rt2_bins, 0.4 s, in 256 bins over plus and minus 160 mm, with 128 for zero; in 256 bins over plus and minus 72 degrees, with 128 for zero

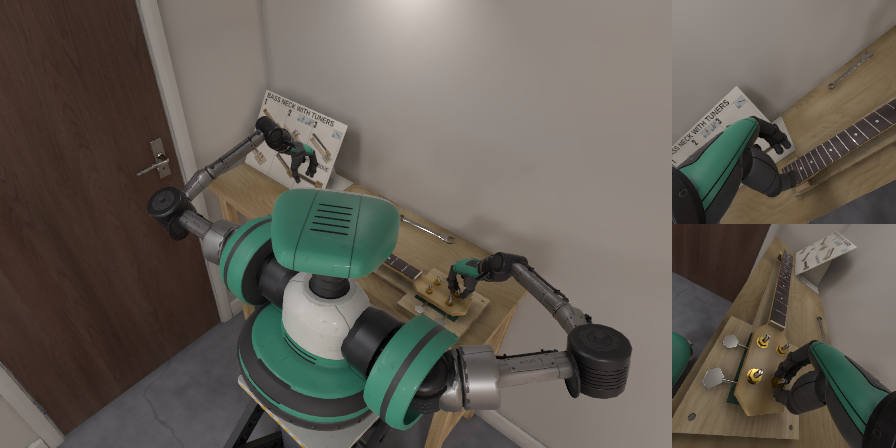R 471 -84 922, 0 0 -100, 27 96 1, 10, tips 14 35 124, 24 60 126, 6 59 125, -10 42 57, -22 41 52. L 417 463 1081, -1 0 -100, -100 1 1, 33, tips 15 -23 124, 23 -71 125, 6 -71 125, -10 -40 66, -21 -39 60. Base. Camera -370 -400 1890, 56 51 -65, 68 -73 0

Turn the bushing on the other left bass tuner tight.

0 126 129 128 128 129 79 255 128 128 128 128 127 128 128 128 128 128 128 128 128 128 128 128 128 128 128 128 128 167 128 128 128 128 128 128 128 128 128 128 128 128 128 128 128 128 128 128
